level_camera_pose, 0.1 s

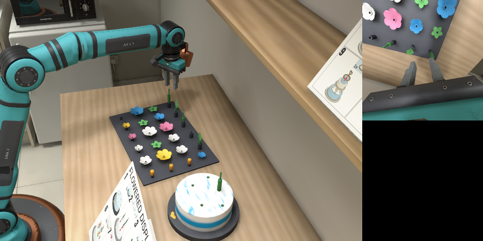R -29 835 1328, 0 100 0, -79 1 61, 32. Camera 982, 1 61 79, 100 -1 0
R493709582500600500421501561032

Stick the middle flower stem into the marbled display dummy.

R490714590500600500421500561032
